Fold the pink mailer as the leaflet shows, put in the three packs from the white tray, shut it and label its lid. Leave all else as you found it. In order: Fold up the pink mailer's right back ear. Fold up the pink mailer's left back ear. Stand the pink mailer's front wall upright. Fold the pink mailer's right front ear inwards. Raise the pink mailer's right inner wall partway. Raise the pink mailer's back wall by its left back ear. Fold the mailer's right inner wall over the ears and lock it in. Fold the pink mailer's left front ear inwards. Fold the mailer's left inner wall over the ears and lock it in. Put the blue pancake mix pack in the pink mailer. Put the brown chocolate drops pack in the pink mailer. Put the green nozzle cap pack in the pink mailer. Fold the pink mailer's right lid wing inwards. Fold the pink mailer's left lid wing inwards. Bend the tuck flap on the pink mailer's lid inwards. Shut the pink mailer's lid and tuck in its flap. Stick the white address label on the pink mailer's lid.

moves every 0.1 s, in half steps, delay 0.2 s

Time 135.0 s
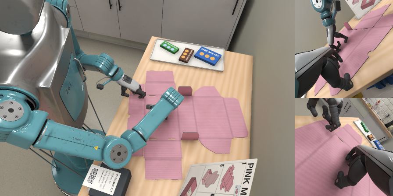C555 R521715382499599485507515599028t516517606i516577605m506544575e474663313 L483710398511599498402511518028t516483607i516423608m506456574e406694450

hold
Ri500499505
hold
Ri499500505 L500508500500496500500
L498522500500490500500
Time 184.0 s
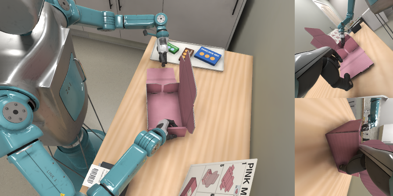C555 R529708349565576501500499600003t516545623i521563624m504563625e453663270 L520704447505591459489541591028t516483607i516424607m506456575e449666485

hold
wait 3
L500502498
hold
hold
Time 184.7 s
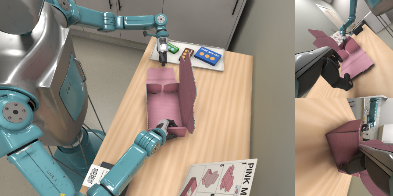C555 R529708349565576501500499600003t516545623i521563624m504563625e453663270 L520704447505590458489543590028t516483607i516424607m506456575e449667485

hold
R500528492506500492500
R500530490516500493500
R500530488522498493500
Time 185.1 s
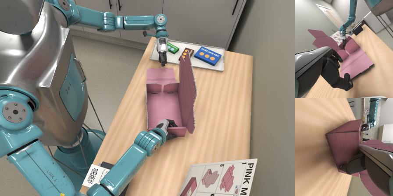C555 R529708349565576503500497600004t516544623i521563624m504563625e453663270 L519704446505590458489543590028t516483607i516424607m506456575e449667485

R500530488522498493500 L502502496
R500530490514500493500 L501502482
L499502464
L500500454i500499500
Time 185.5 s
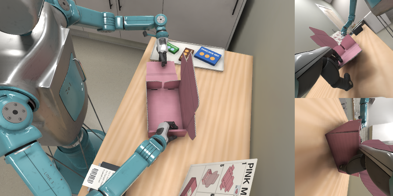C555 R529708348565575515500481598003t516545623i521563624m504563625e452661267 L519704445505590458489543590028t516483607i516424607m506456575e448667484

R500528496 L502498456
R500528498492500492500 L501488466502498500500
R500528500486500492500 L503474476504498500500
R500526502478500491500 L507456472510500500500
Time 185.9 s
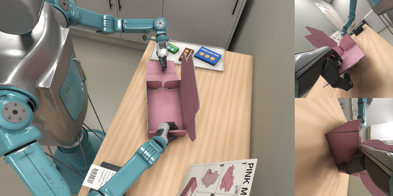C555 R529708348565575514500482598003t516545623i521563624m504564625e452661267 L519703436505591458489542590029t516483607i516423607m506456575e448669483

R500526502472500491500 L511442458514500502500
R500526500476500491500 L514438442516500503500
R500526498482500491500 L516440433514500502500
L515446426510500502500
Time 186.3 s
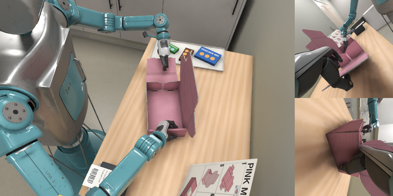C555 R529708348566575504499496600003t516545623i520563624m504563624e453663269 L520692429504594467488533594029t516483607i516423607m506456575e451666483

L513454426508500500500
L512468430506498500500
L510480436504494500500
L508488440504494500500
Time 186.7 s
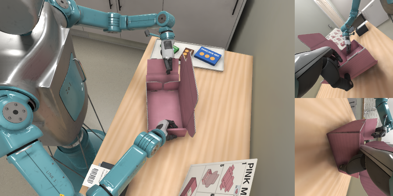C555 R529708348566575502499499600003t516545623i520563624m504563624e453663270 L523682414504596474487527596029t516483607i516423607m506456575e460664477

L506494440506494502500
L506502440510496502500m501501499
L506514442512498502500
L506522444514500502500
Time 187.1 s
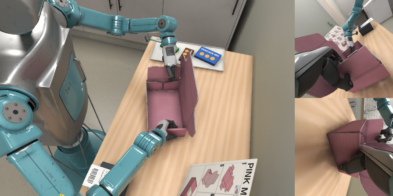C555 R529708349566575502499499600003t516545623i520563624m504563624e453663270 L524681401504598479483521596030t516484607i516423607m506456575e465663471

L504532440512500502500t500496499
L502540440508500502500t500492498m500502496
R500526502 L502536446504500502500t501489497
L501506464502500500500t502486496m500504492
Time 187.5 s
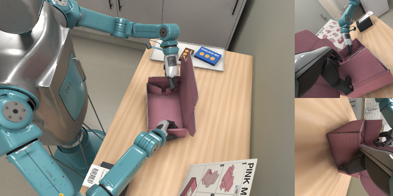C555 R529708347566575500500500600004t515543624i520561623m504561624e453663270 L524686394502600492483508598040t514493609i516423607m506453583e470662463

Rt504532483 L501472480498502500500t503484494m500505489
Ri500489496 L500452490496504500500t503482493m500505488
L500450494496504502500t503482492m501504488
L500470494496502502500t502485492m501504490
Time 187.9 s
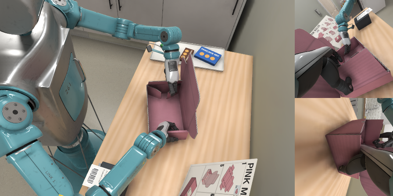C555 R530709346567574500500501600003t514540624i520559622m504559623e453663269 L524681392501600498485502599036t515489609i516423607m506453580e473658461

Lm501503491
Lm500504491
L500504488
Lm500506492
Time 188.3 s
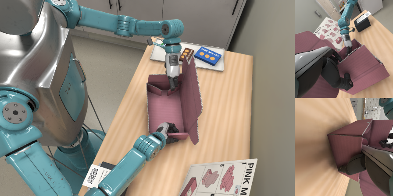C555 R530709346569573502498499600003t514540624i520559623m504558623e452663268 L524677393501600500486500599029t516482606i516423607m506453574e475656461

Lt501493495m501506493
Lm501506493
Lt501493496m501505492
Lt500494496m500505493
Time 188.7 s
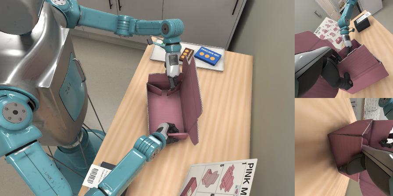C555 R530709346569573502498499600003t514540624i520559623m504558623e452662268 L524677393500600500486500599028t517482606i516423607m506455573e475656461

Lt499502501i500500501m500501501
Lt501504506i500497507m500501506
Lt500509513i501487515m499497522
Lt500516515i502478515m498476541
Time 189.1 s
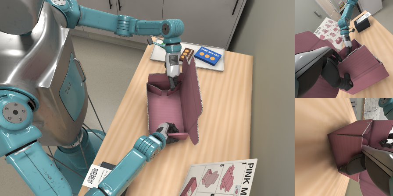C555 R530709346569573502498499600003t514540624i520559623m504558623e452663269 L524677392500600499486501599033t516487608i516422610m506455577e475656461

Lt494520510i504480509m497452541
Lt495516505i504489503m499443527
Lt499509501m500465509
Lt503504499i502497499m501482500
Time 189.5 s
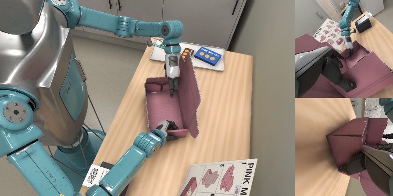C555 R530709348568573501499500600003t514541624i520559623m504560623e453664270 L524677391501600497485503599089t513509623i519397625m503413625e475657461

Lm500493499
Lt503502499
Lt502501500m500498500
hold
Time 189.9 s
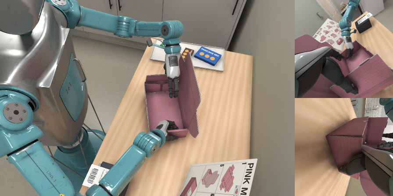C555 R530709348568573500500500600003t514541624i520559623m504560623e452664270 L524677391501600497485503599096t515514622i521398625m504394625e474657461

Lt501499501
Lt501497501
Lt501496501
hold
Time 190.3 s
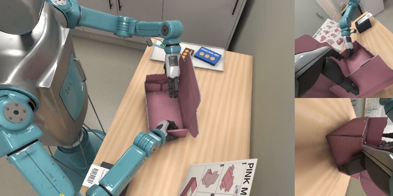C555 R530709348568573500500500600003t514541624i520559623m504560623e453664270 L524677391501600497485503599096t516514622i521398625m504394625e474657461

Lt500497501
Lt500497501
hold
Lt500497500
hold
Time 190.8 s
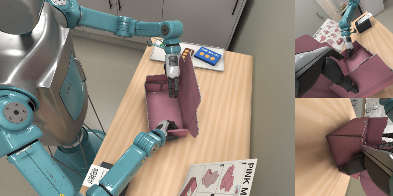C555 R530709348568573500500500600003t514541624i520560623m504560623e452664270 L524677391501600497485503599096t516511623i521398625m504394625e474657461

hold
hold
Lt500497500
hold
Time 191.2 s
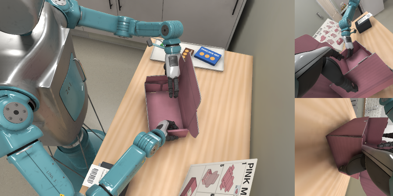C555 R530709348568573500500500600003t514541624i520560623m504560623e452664270 L524677391501600497485503599096t516509623i521398625m504394625e474657461

Lt499499500
hold
hold
Lt500499500
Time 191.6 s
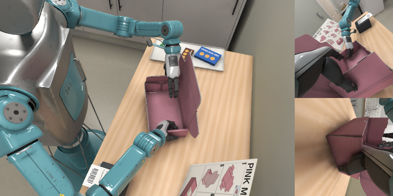C555 R530709348568573501499500600003t514541624i520560623m504560623e452664270 L524677391501600497485503599096t516508623i521398625m504394625e474657461

hold
hold
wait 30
R496522500494500500500 L499492516t499492503i500502500m500505500
R496522500488500500500 L499484534t499493502i500508500m500511500
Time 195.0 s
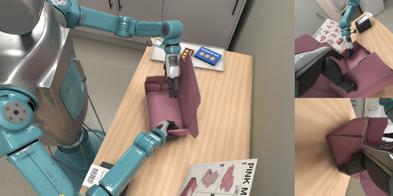C555 R530709348568573501499500600003t514541624i520560623m504560623e452664270 L524677391501600497485503599096t516508623i521398625m504394625e474657461

R496522502486498502500 L498478544t500490502i500499500m500501501
R496522500486498500500 L496478544t500482501i500504501m500501501
R496522500488500500500 L496480544t501472499i500511502m500504501
R496522500488500500500 L499482540t501467497i499520503m500510501
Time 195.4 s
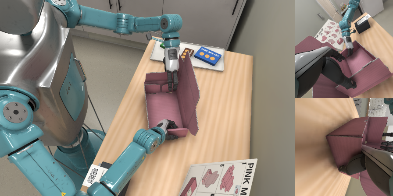C555 R530709349569572495499507600003t514542624i520560623m504560623e454665272 L523673399501600497485504599082t515497625i521401626m504398626e473655466

L499488524t502475496i499516501m500512499
Lt499524500i500492497m500502499
L502500500
hold
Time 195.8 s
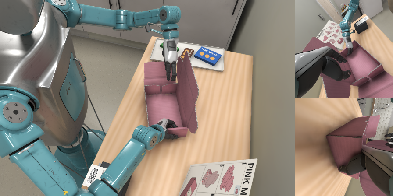C555 R530709349569572492500512599003t514542624i520560623m504560623e454665273 L522670405501600497485504599043t516472624i520418628m504410626e472654470

Lm500498500
L497508522500500494500t500499500i500502500m500505500
L488518566501500484500t500497500i500504500m500505500
L480524599501498476500m500505500
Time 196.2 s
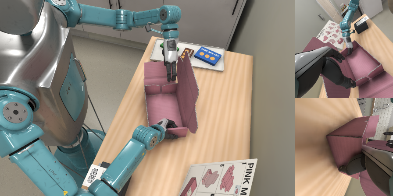C555 R530709349569572492500512599003t514542624i520560623m504560623e454665273 L522671406502600497486504599078t515500625i521406626m504407625e471655471

L480526609499498474500t500498500i500503500m500503500
L482526607499498474500t500498500i500503500
L484524608497498474500t500498500i500503500
L486526602491500478500t500501500i500499500
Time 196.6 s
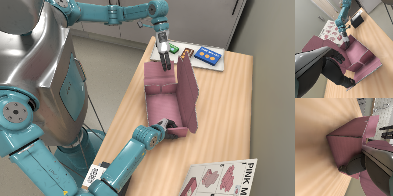C555 R530709349569572492500512599003t514542624i520560623m504560623e454665273 L519676428521598496485507599070t515496625i521411626m504412625e453657489

L491532592485500479500t500494500i500503500m500503500
L496544562479500483500t500500499i500501500m500500499
L501556520470500489500t500496500i500503500m500502500
L505554480466500493500t500501500i501500500m500498500
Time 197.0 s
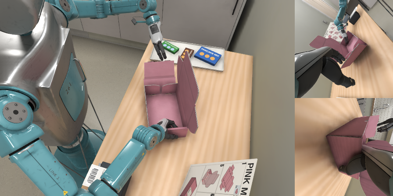C555 R530709349569572492500512599003t514542624i520560623m504560623e455665273 L517682446536592486487520597064t515493625i521413626m504414625e435658499

L508536452466500495500m500499500
L508514436472500497500i500499500m500498500
L509498426476500499500
L509492422482500499500
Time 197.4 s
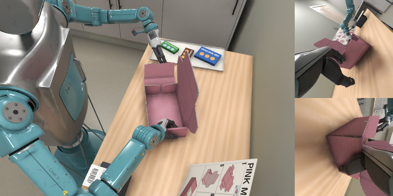C555 R530709349569572492500512599003t514542624i520560623m504560623e455665273 L518689438540584464488543589066t515493625i521413626m504412625e431668493

L511494422484500499500e517524471
L511496426486500498500
L509500428488500498500
L506508432
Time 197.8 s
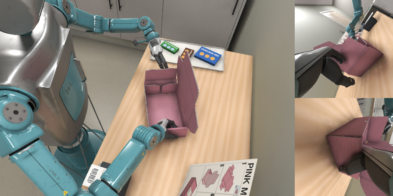C555 R530709349569572492500512599003t514542624i520560623m504560623e455665273 L520687422541579454489555583066t515494625i521413626m504412625e434673486

L506520438502500500500
L508528444508500502500
L508532448512500502500i501498499
L505528460512500502500
